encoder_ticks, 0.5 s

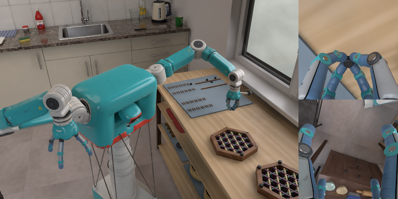R joints 169 108 -129 110 120 -115 -1, 303 -446 345, 0 0 -100, 83 56 0, 126, tips 0 -73 123, 72 0 123, 0 72 123, -72 0 123. L joints 92 101 -105 95 -74 69 -5, 405 566 76, 1 0 -100, 98 -20 1, 10, tips 0 12 122, 12 0 122, 0 -11 122, -12 0 122. Torso joints 316. Base. Camera 1016 -770 974, -60 61 -51, 73 69 -3
3969,3277,586,3302,3414,739,2038,126,0,-73,123,72,0,123,0,72,123,-72,0,123,3098,3200,856,3129,1207,2837,1995,10,0,12,122,12,0,122,0,-11,122,-12,0,122,316,0,0,2048

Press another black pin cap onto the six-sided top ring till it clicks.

3970,3276,586,3300,3415,738,2038,126,0,-73,123,72,0,123,0,72,123,-72,0,123,3132,2922,862,2910,1265,2861,1843,0,0,4,118,0,0,116,0,0,116,0,0,116,315,0,0,2048
